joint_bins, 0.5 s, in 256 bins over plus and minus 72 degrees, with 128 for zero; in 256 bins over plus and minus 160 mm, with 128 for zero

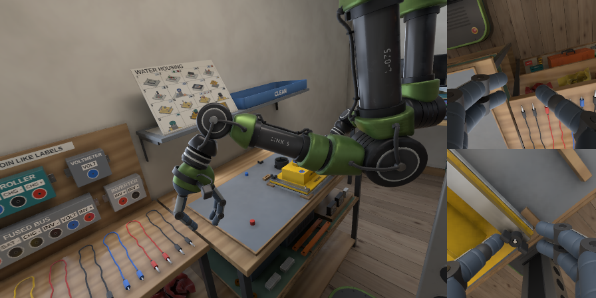R joints 41 -15 96 45 -85 83, 342 -329 69, 5 7 -100, -63 -77 -9, 35, tips 0 -28 146, 12 24 147, -12 24 146. L joints 41 -16 131 -20 -79 -152, 298 458 263, -1 1 -100, 33 94 1, 32, tips 0 25 145, 12 -24 147, -12 -24 147. Torso joints 807. Base. Camera -73 654 586, 74 -58 -35, -65 -74 -16

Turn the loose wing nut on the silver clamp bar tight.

136 123 132 129 138 136 59 128 131 128 128 128 128 128 128 128 128 128 128 128 128 128 64 128 128 128 128 128 128 128 128 128 128 128 128 128
